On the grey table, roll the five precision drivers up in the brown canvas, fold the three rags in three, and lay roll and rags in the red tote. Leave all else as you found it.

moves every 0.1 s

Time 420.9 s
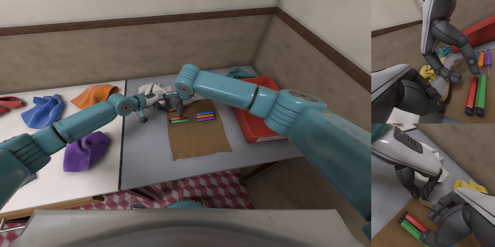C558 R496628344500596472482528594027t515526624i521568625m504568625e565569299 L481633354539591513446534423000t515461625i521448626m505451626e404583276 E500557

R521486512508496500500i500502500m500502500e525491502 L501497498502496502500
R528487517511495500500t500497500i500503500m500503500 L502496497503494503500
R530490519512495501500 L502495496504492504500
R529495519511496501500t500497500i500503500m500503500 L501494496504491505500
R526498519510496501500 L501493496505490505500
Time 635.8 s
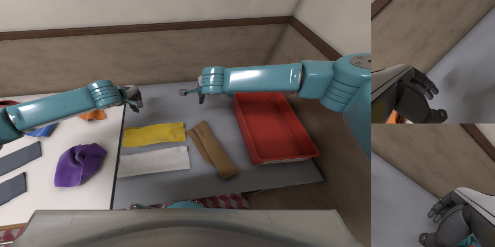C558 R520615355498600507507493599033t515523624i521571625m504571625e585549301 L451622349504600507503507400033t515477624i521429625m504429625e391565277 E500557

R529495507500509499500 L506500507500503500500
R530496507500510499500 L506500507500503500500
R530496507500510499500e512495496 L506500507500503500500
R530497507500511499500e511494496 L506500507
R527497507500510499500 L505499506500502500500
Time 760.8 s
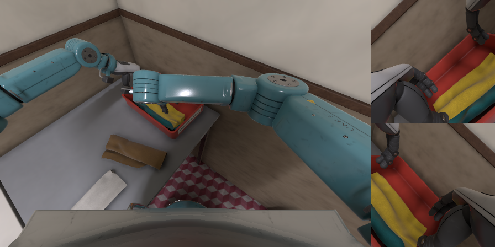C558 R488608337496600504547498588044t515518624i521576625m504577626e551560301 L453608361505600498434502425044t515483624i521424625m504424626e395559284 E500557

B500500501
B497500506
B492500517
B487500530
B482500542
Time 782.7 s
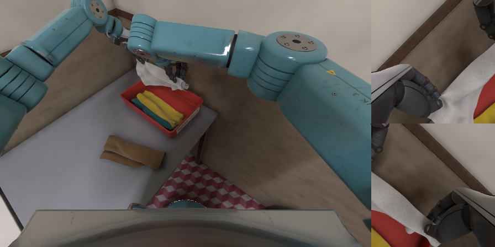C558 R494591355499600503563498578001t514540623i521556625m504557625e545542303 L459591383504600500434503425000t517457623i521443625m504443624e417551299 E500557

hold
Ri499492497m500496498
hold
hold
hold
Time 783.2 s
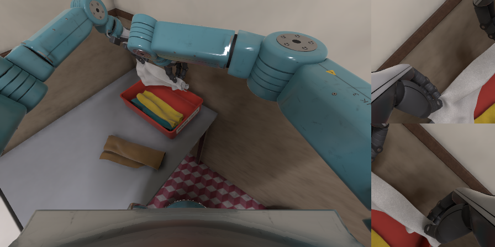C558 R494591355499600503563498578001t514540623i521556625m504557625e545542303 L459591383504600500434503425000t517457623i521443625m504443624e416551299 E500557

hold
hold
R502508505 L502508505
R505516510 L504516510
R505520512 L505520511
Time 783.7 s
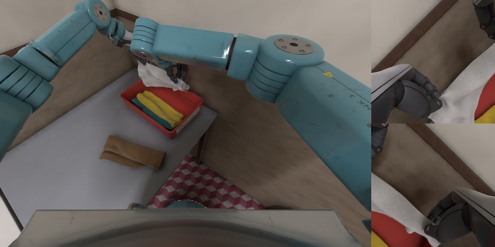C558 R495594357499600503563498578001t514540623i521556625m504557625e545543303 L459594385504600500434503425000t517457623i521443625m504443624e420551300 E500557

R505518511 L504518510
R503516508501500500500 L503517508
R502516505 L503516507
R501515504 L502515505
R501514503 L501514503
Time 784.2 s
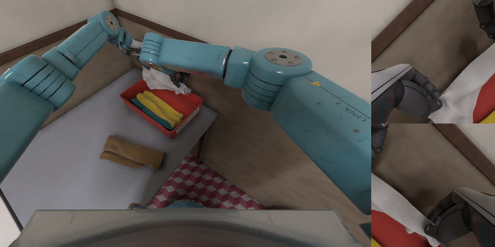C558 R496603361499600504563498578001t514540623i521556625m504557625e543548302 L461603389504600500434503425000t517457623i521443625m504443624e430553302 E500557

R500513502 L500513503
R500513502 L500513502
R501512502 L501511502
R500511501 L500511501
R499510499 L500510499
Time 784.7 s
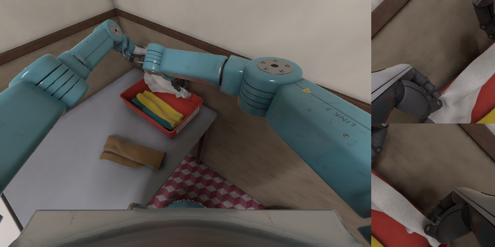C558 R496610362500600504563497578001t514540623i521556625m504557625e542552301 L461610390504600500434503425000t517457623i521443625m504443624e437553303 E500557

R499510497 L499510498
R498509496 L497509496
R497508495 L497508494
R496508493 L496508493
R496508491 L496508492
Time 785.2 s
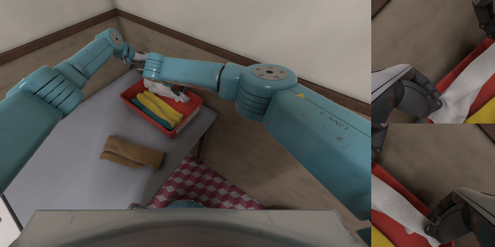C558 R495615359499600504563497578001t514540623i521556625m504557625e542555300 L460614387504600500434503425000t517457623i521443625m504443624e430558301 E500557

R496507490 L496508491
R496507490 L496507490
R496507491 L495507490
R496507492 L495507491
R495507492 L496508492
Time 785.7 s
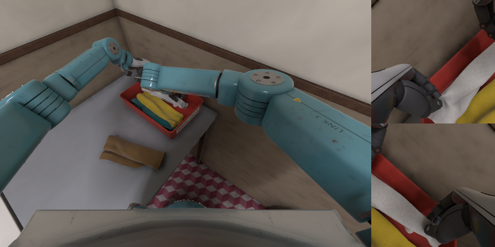C558 R493618355499600504563497578001t514540623i521556625m504557625e541557300 L458618383504600500434503425000t517457623i521443625m504443624e421563297 E500557

R496508491 L496508491
R496508491 L496508491
R496507492 L495507492
R495507491 L496507491e488502494
R496507491 L495507491
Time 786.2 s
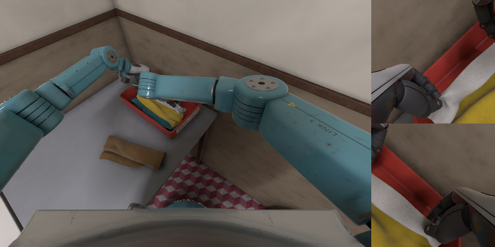C558 R491622350499600504563497578001t514540623i521556625m504557625e540560298 L456623378504600500434503425000t517457623i521443625m504443624e415566293 E500557

R496507492 L495506492
R496507492 L496507492
R496506492 L496506492
R495505492 L496505492
R496505493e497508496 L496505493
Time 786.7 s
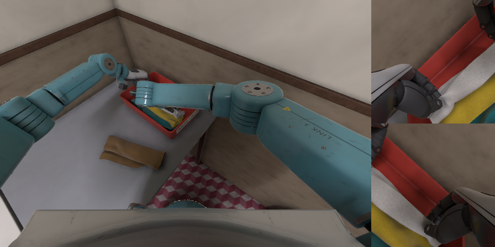C558 R488626345499600504563497578001t514540623i521556625m504557625e539562297 L453626373504600500434503425000t517457623i521443625m504443624e410568290 E500557

R496505493e498510496 L496505493
R497505494e498509496 L497504494
R497504494e498507497 L497504494
R497504494e498505497 L497504494
R497504494 L497504494
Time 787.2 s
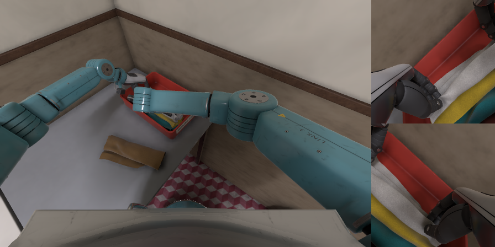C558 R487628342499600504563497578001t514540623i521556625m504557625e538566295 L452628370504600500434503425000t517457623i521443625m504443624e407570287 E500557

R497503495 L497504495
R498503495 L497503495
hold
hold
hold
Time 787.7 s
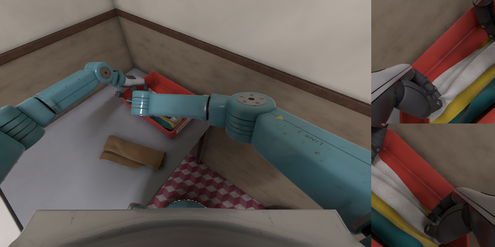C558 R486629340499600504563497578001t514540623i521556625m504557625e538567295 L450629368504600500434503425000t517457623i521443625m504443624e405570286 E500557

R500501501 L501501501
R500501502t502508497i500494498m500498499 L501502502t500494498i499506498m500501500
R501502501t501498500i500501500m500502500 L502503502t499504500i500500499m500497501
R501503501t501494502i500504501m500504501 L502503502t499509501i500497500
R502504502t501488502i500509501m500508501 L502504502t499514502i500492501m500492502
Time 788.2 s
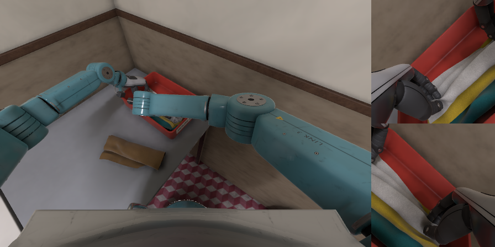C558 R486630341499600504563497578007t515537624i521558625m504559625e538568294 L451630369504600500434503425006t516462623i521442625m504441624e406571287 E500557

R501505502t500492502i500505501m500504501 L501504502t499510502i500495501m500497501
R501505502t500491500i500507500m500507500 L501505502t499510501i500492501m500493501
R501504501t500499500i500501500m500501500 L502504501t500502500i500498500m500499500
R502504501t500495500i500506500m500506500 L502504501t500506500i500494500m500494500
R502504502t500499500i500501500m500501500 L502504502t500502500i500499500m500499500
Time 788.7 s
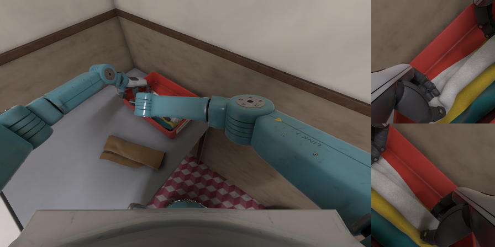C558 R487633342499600504563497578024t515528625i521566626m504567626e538569294 L452633370504600500434503425025t515473624i521433626m504433625e408572287 E500557

Rt500494500i500506500m500506500 L502503502t500508500i500494500m500494500
R501501501t500499500i500501500m500501500 L501502502t500504500i500499500m500499500
R501501502t500494500i500506500m500506500 L501502502t500509500i500494500m500494500
R501501502t500499500i500501500m500501500 L502501502t500505500i500498500m500498500
R501500502t500493500i500506500m500506500 L502501502t501509500i500494500m500494500
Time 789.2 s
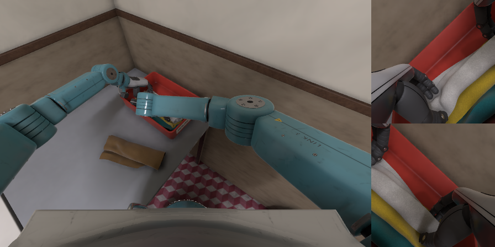C558 R487633343500600504563497578033t515523625i521571626m504571625e538569294 L453633371504600500434503425038t515481624i521428626m504428625e410572288 E500557

R502500502t500499500i500501500m500501500 L501501502t501505500i500498500m500498500
Rt500493500i500506500m500506500 L501500502t501509500i500495500m500494500
R501500502t500499500i500501500m500501500 L502500502t500505500i500498500m500497500
R501500502t500493500i500506500m500506500 L502500502t500507500i500494500m500494500
R502500502i500505500m500505500 L502500502t500502500
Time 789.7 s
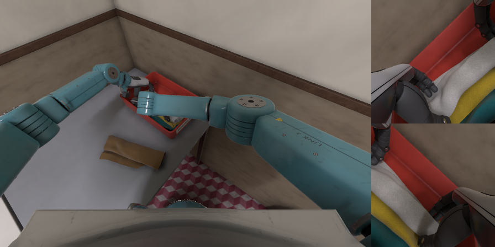C558 R488633344499600504563497578045t515517625i521577626m504577626e538569294 L454633372504600500434503425053t515490624i521422626m504422625e412572289 E500557

Lt500499500
Lt500497500
Lt500497500
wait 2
R500498500 L500498500
R500494500 L500494500
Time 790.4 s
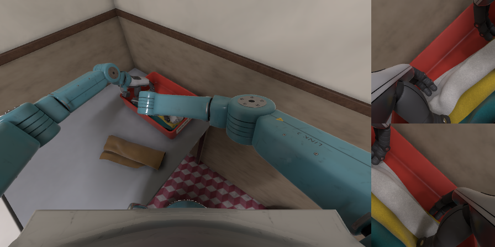C558 R488633344499600504563497578051t515514625i521580626m504580626e538569294 L454633372504600500434503425053t516488624i521420626m504420625e412572289 E500557

R500489500 L500490500
R500486500t500502500i500499500m500499500 L500488500i500501500m500501500
R500486500i500498500m500498500 L499487500t500497500
R499486500i500499500m500499500 L500486500t500492499i500505499m500503499
R500487501498499501500t500504500i500495500m500495500 L501487500498500501500t500495500i500505500m500505500
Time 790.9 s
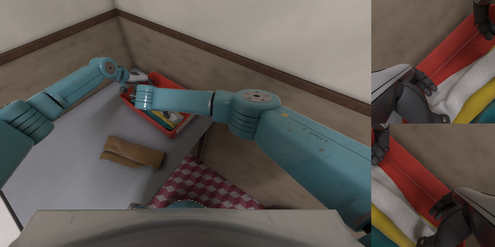C558 R488626344499600504563497578048t515516625i521579626m504579626e540566296 L454627372504600500434503425049t516485624i521421626m504421625e410569289 E500557

R500488503497497503500i500498500m500499500 L503488501497501503500t499500500i500501500m500501500
R501490504496496504500t501508499i500495499m500497499 L504489502496501504500t500497500i500502500m500502500
R501492504495496504500t500504500i500495500m500495500 L505491502495501504500t500499500i500503500m500503500
R501494504495497504500t500504500i500495500 L504493501495501504500t500496500i500505500m500505500
R500496503496497503500t500503500i500496500m500495500 L504496500495501503500t500497500i500505500m500505500
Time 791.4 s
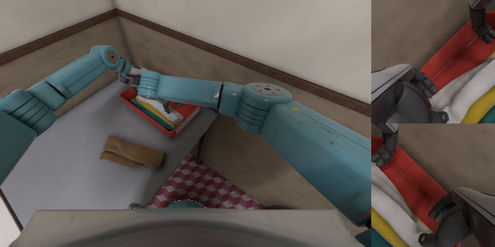C558 R488621345493600496558507581036t515522625i521572625m504573625e545564298 L456621372498600493433493426040t516481624i521426625m504426625e414565293 E500557

R500498502497498502500t500502500i500499500m500499500 L502497501497501502500t500497500i500504500m500505500
R500499501499499501500t500507498i500495499m500498499 Lt500497500
Rt500502500i500498500m500499500 Lt499500500m501500500
Rt500507498i500495499m500497499 Lt500495499i500504499m500501499
Rt500499500i500500501m501500500 Lt500499500i500501500m500501500
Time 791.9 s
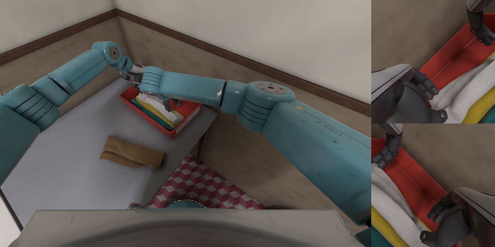C558 R488621346491599494556510582027t515527624i521568625m504570625e545563299 L456621373496599490433490427033t515478624i521430625m504430625e416564295 E500557

R500501500499500501500t500498500m500498500 L501502498499500501500i500501500m500501500
R500502500497499502500t500500501i500499500m500500501 L503504497497500502500t500496500i500503500m500502500
R500503499496499503500t500506499i500495498m500498499 L506505496497501503500t500497500i500501500m500502500
R500503499496499504500t500499500i500498499m500501500 L506506496497501503500t500496500i500503500
R500504499495498504500t500502500i500496500m500498500 L504506496496501503500t500500501i500501500m500502500
